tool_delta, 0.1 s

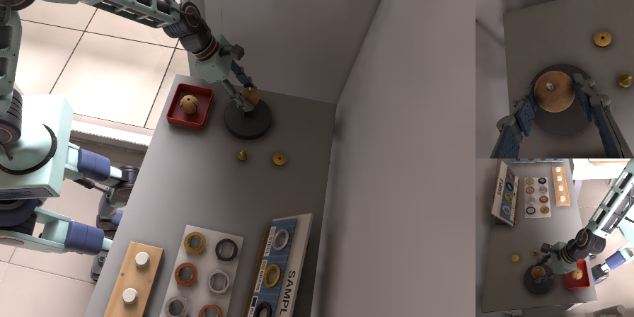R 43 834 624, 55 83 -9, -15 0 -99, 52. Camera 952, 2 89 46, 100 -2 0

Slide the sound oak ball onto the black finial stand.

R499500499500500500516
